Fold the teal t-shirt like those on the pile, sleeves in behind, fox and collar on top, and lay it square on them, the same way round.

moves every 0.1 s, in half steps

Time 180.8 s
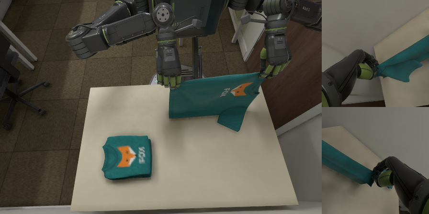C564 R506640342501599486512486402000t517547621i522560626m505555624r488551622l472553610e428615368 L587639350502599486488514598000t515451621i523442625m504444625r488449622l473446609e650627403

R502450514494502500500e506456504 L502448508494502500500
R501450516494502500500e504444510 L502448510494502498500
R501448516494502500500e504442514 L504450510494502498500e504472502
R503448516494502500500e503442516 L504448510494502500500e506466508
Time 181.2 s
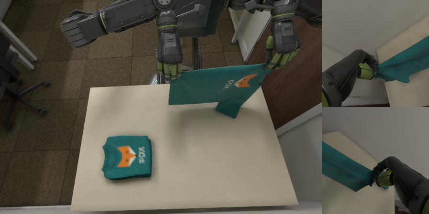C564 R507629344501598481510481402000t517547621i522560626m505555624r488551622l472553610e429604370 L588628352502598482490518598000t515451621i523442625m504444625r488449622l473446609e650622403

R503450516494504500500e506452512 L504448512494502500500e506470506
R501450516494504498500e506456514 L502450512494504500500e502470508
R502454514e501454520 L502454508e502470510
R502462512496502500500e503462518 L502460508496502500500e502476504
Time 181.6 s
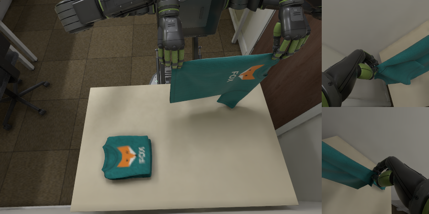C564 R508618347502597478508478403000t516547621i522560626m505555624r488551622l472553610e430593374 L589618353502598478492522597000t515451621i523442625m504444625r488449622l473446609e650615405

R500472510e504474512 L502472508
R500482506498500500500e500482510 L500482504
L498490502498500500500
hold
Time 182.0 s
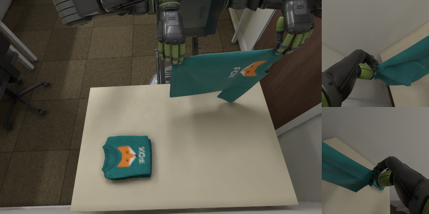C564 R508615348502597476508476403000t516547621i522560626m505555624r488551622l472553610e430589376 L589615354502597477492524597000t515451621i523442625m504444625r488449622l473446609e650613405

R498498502
hold
hold
hold
